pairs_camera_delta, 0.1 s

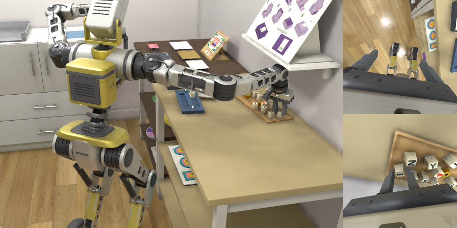R 482 -12 1750, 19 76 62, -76 -29 59, 30. L -278 -309 1942, -1 90 44, 93 17 -32, 110. Base. Camera 792, 1 -90 -44

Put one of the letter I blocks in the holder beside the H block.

R: position x=+0 y=+5 z=+2 rotation rx=-1.1 ry=-0.9 rz=+1.7 | L: position x=+0 y=+0 z=+0 | base forward=+0 left=+0 turn_left=+0.0
